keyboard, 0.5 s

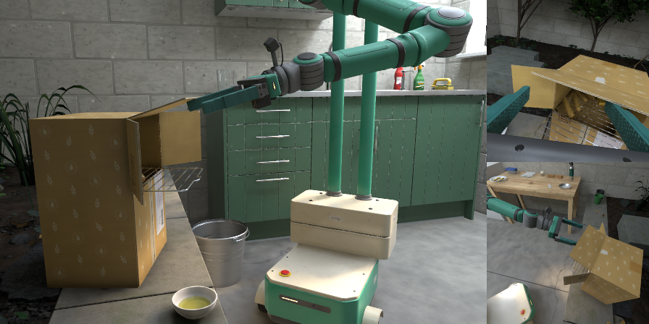R -94 27 823, -90 27 -33, -35 0 94, 128. Camera 907, 0 18 98, 100 1 0

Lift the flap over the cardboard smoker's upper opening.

> a25 r55 w2 i3 l7
